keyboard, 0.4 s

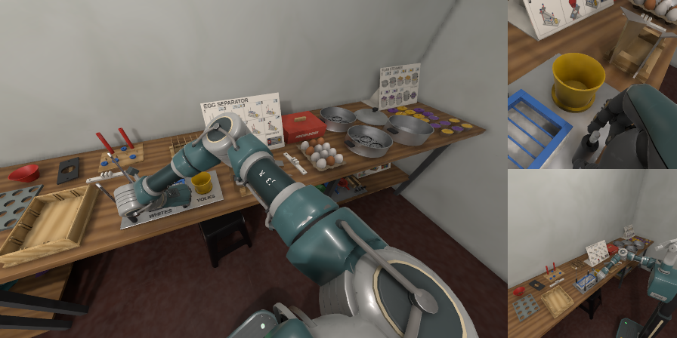R -285 558 388, -19 94 29, 83 -1 56, 19, tips 15 23 124, 15 70 125, 7 44 68, -10 40 62, -21 40 55. Base. Head -35 45. Camera 627, 0 71 70, 100 0 0

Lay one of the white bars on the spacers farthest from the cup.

> d1 r3 s1 x1 middle 0 0 4 ring 0 0 3 little 0 0 2
